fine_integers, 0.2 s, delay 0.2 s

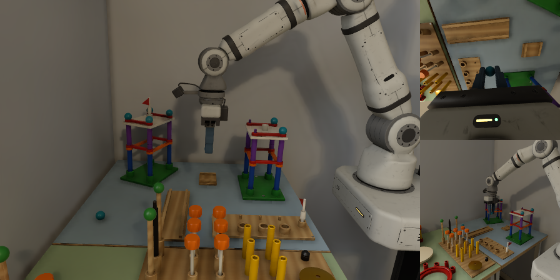R 587 68 173, 1 0 -100, 2 -100 0, 21. Camera 585 856 433, 0 -96 -29, -100 -1 4
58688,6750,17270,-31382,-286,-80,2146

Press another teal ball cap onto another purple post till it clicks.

49981,1921,22479,-31407,-284,46,10
